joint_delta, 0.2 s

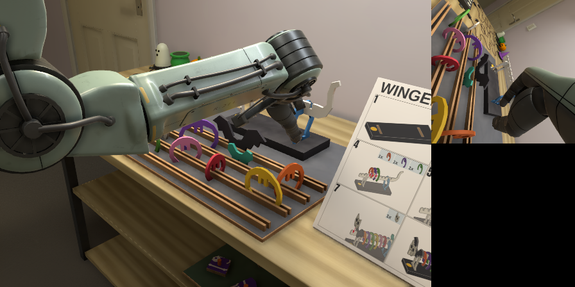R joints -10 -5 99 44 -57 -90, 537 210 133, 49 12 -86, 14 97 22, 13, tips 19 33 149, 21 78 150, 8 53 90, -14 48 79. Torso joints 777. Base. Camera 108 -402 464, 36 82 -44, 91 -41 -1

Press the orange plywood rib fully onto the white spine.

R557498484571426354501t500500500i500500500m500500500r500500500 B500500500
